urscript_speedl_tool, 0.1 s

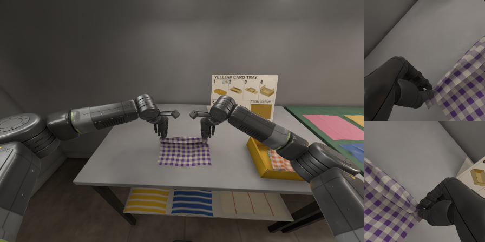R 114 442 431, 0 98 -18, -15 18 97, 0, tips 14 42 125, 22 52 126, 2 50 125, -13 47 122, -28 49 109. L -91 435 439, -1 99 -14, -20 -14 -97, 0, tips 18 -36 125, 21 -50 126, 2 -47 124, -13 -46 122, -28 -49 109. Base. Head 2 34. Camera 1358, 0 62 78, 100 0 0

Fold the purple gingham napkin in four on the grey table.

speedl(in_tool([0.003, -0.023, 0.013, 0.06, 0.01, 0.00]), a=5) # right
rq_move(255) # right
set_thumb([0.000, 0.000, 0.000]) # right
set_index([0.000, 0.000, 0.000]) # right
set_middle([0.000, 0.000, 0.000]) # right
set_ring([0.000, 0.000, 0.000]) # right
set_little([0.000, 0.000, 0.000]) # right
speedl(in_tool([-0.001, 0.015, 0.011, -0.07, 0.02, 0.00]), a=5) # left
rq_move(255) # left
set_thumb([0.000, 0.000, 0.000]) # left
set_index([0.000, 0.000, 0.000]) # left
set_middle([0.000, 0.000, 0.000]) # left
set_ring([0.000, 0.000, 0.000]) # left
set_little([0.000, 0.000, 0.000]) # left
set_base([0.000, 0.000, 0.00])
set_head([0.00, 0.00])
